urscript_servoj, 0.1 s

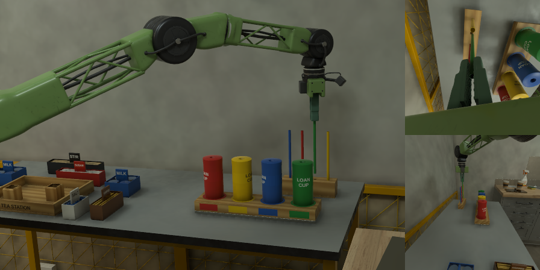R joints -3 66 36 0 78 24, 1168 54 236, 0 0 -100, -37 -93 0, 7. Torso joints 727. Base. Camera 192 -1573 675, 34 91 -24, 93 -36 -5
servoj([-0.0481, 1.1502, 0.6263, 0.0005, 1.3656, 0.4248])
rq_move(238)
set_torso([0.727])
set_base([0.000, 0.000, 0.0000])

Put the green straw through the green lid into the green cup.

servoj([-0.0264, 1.0724, 0.7254, 0.0013, 1.3452, 0.4034])
rq_move(236)
set_base([0.000, 0.000, 0.0002])
